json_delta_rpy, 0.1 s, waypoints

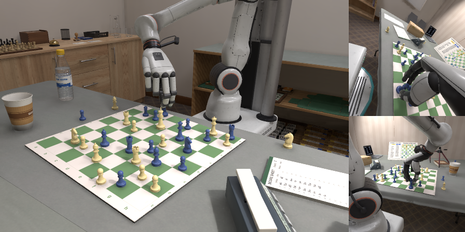R 353 -88 65, -1 1 -100, 50 87 0, 28, tips 22 42 176, 34 91 178, 9 91 178, -14 57 93, -30 56 84. Base. Camera 1100 576 415, -71 -59 -38, -64 77 2

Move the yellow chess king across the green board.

{"arm": {"position": {"x": 0.2, "y": 0.0, "z": 9.7}, "rotation": {"roll": -0.3, "pitch": -0.2, "yaw": -0.4}, "thumb": {"thumb_x": -0.9, "thumb_y": -1.4, "thumb_z": 0.1}, "index": {"index_x": -0.5, "index_y": 0.6, "index_z": 0.2}, "middle": {"middle_x": 0.0, "middle_y": 0.3, "middle_z": 0.2}, "ring": {"ring_x": 0.0, "ring_y": -0.3, "ring_z": 0.2}, "little": {"little_x": -0.3, "little_y": 0.0, "little_z": -1.1}}, "base": {"forward": 0.6, "left": 0.0, "turn_left": 0.0}}
